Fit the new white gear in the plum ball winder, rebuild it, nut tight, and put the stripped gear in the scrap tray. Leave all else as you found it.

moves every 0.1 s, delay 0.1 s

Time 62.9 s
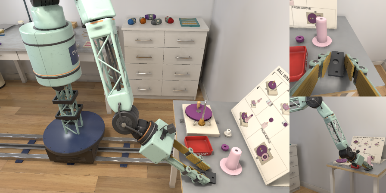C536 R555663364580556478474500403057e456511428

R500501501
R500495501
R500487503500500500497
R499475511
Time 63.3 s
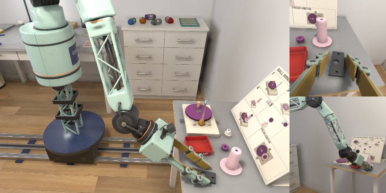C536 R555662364580556478474500403057e456510428

R497467521500500501495
R494468533
R493475541501500501496
R493483547501500500500
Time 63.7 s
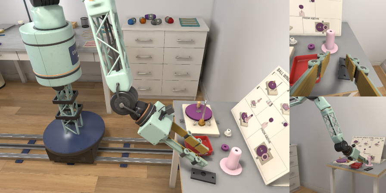C536 R553648378579556477473499404047e457492435

R493488550501500500497
R493491550
R493492551501499500496
R492491550501500500500
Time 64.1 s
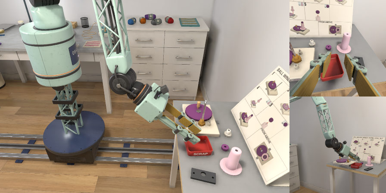C536 R549643399579556476472499404040e462482443

R492492550501500501496
R494493551
R498496551501499500496
R508504545
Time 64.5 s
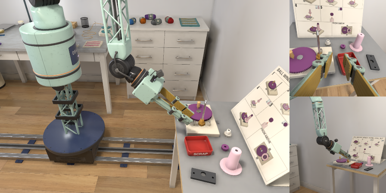C536 R546640421579557476471500404032e468475453

R521513538501500500500
R532522523
R537526507
R533524496
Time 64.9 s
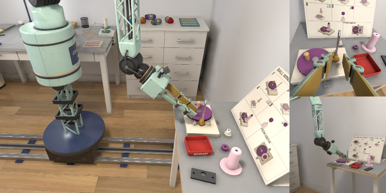C536 R559648431578557476470500404032e480483462

R525518494
R515511495
R509507496
R505503498
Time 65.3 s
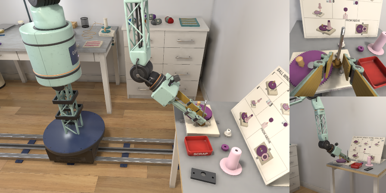C536 R566654429579557476471501404032e483489462

R502501499
hold
hold
R500500500499500500468
hold
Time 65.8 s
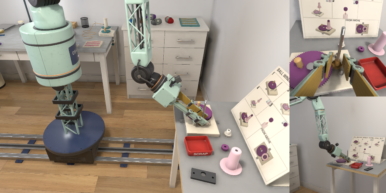C536 R567654429579557476471500404032e484490462

R500500500500500500500
hold
hold
hold
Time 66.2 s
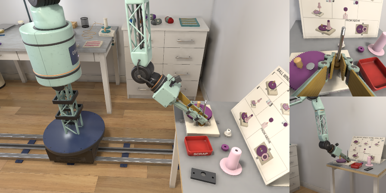C536 R567654429579557476471500404015e484490462

hold
R500494500
R499486500
R499473500
R499464500
